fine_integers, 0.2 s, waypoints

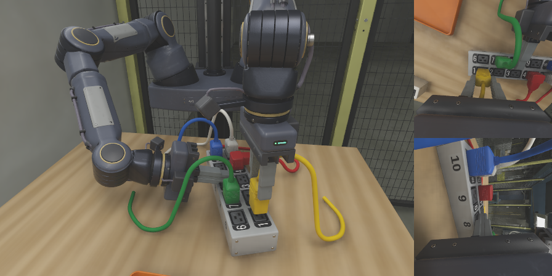R 577 23 56, -17 95 -26, -5 25 97, 0. L 669 72 108, 0 0 -100, -99 -17 0, 33. Camera 1026 -1 380, -89 -3 -46, -2 100 -2
57670,2272,5589,2220,-24031,-18462,0,66921,7212,10808,-24042,20204,-29,3276

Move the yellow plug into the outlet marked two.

57601,2151,3691,2202,-24530,-17849,0,65088,6897,10576,-24059,20219,78,8
